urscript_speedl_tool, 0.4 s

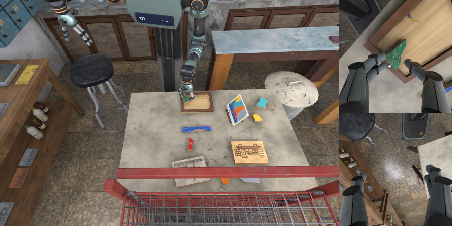R -528 542 863, 0 100 0, 96 0 -29, 126, tips 0 -75 146, 12 74 147, -12 74 147. L 71 918 743, 1 100 0, 73 -1 -69, 38, tips 0 28 146, 12 -27 147, -12 -26 146. Base. Camera 968, -4 83 56, 100 5 0

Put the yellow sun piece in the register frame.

speedl(in_tool([0.000, -0.001, 0.000, 0.00, 0.00, 0.00]), a=5) # right
rq_move(0) # right
set_thumb([0.000, 0.000, 0.000]) # right
set_index([0.000, 0.000, 0.000]) # right
set_middle([0.000, 0.000, 0.000]) # right
speedl(in_tool([0.007, 0.163, -0.076, -0.02, -0.03, -0.21]), a=5) # left
rq_move(142) # left
set_thumb([0.000, 0.021, 0.000]) # left
set_index([0.000, -0.022, 0.000]) # left
set_middle([0.000, -0.022, 0.000]) # left
set_base([0.000, 0.000, 0.000])
